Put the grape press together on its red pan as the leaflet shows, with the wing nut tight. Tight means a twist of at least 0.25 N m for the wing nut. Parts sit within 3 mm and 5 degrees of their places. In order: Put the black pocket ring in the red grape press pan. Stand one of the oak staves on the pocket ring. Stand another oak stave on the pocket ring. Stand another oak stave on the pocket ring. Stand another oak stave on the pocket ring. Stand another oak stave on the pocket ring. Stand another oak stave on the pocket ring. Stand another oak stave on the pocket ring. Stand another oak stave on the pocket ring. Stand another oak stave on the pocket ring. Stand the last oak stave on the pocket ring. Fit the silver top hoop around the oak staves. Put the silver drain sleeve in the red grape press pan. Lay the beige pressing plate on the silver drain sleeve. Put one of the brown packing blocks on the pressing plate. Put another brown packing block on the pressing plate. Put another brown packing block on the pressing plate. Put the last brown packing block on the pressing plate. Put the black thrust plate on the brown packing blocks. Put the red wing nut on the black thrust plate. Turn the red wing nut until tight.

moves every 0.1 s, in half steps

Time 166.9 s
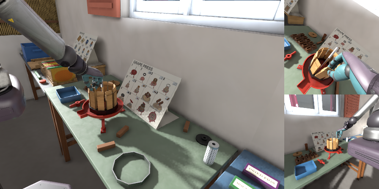C527 R443588432496598518556487582001t514539624i522555626m505556625r490543556l478541551e409478342

R502502498
R504502499
R505502497
hold
hold
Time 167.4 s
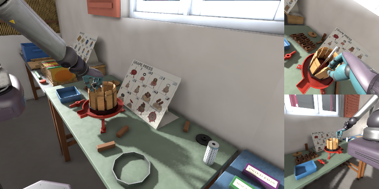C527 R444588432496598518556487582001t514539624i522555626m505556625r490543556l478541551e410478341

R500500502498500500500
R497502505495500497500
R496504509493500496500
R494504511493500496500t502521491m500490495
R494504511493500496500
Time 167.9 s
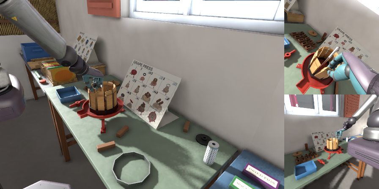C527 R443589433497599515556489582002t514539624i522555626m505556625r490543556l478541551e410476346

R492504510493500496500
R492506510493500496500
R494508511491500496500
R494508511491500496500
R494508511491500496500
